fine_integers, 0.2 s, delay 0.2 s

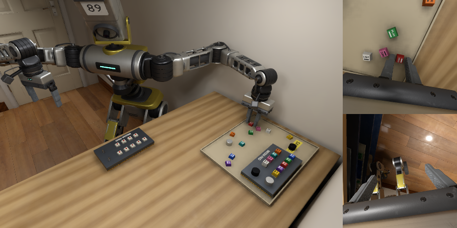R 306 -175 138, 0 0 -100, 0 -100 0, 110. L 30 624 28, 0 0 -100, -46 -89 0, 24. Base. Camera 775 509 563, -76 -26 -59, -32 95 0
30575,-17454,13792,-31395,2,31,11000,3050,62357,2788,30512,-7407,68,2449,0,0,0

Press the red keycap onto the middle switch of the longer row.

30588,-17446,13807,-31396,5,32,11000,3055,62383,1695,30519,-7402,59,1749,0,0,0
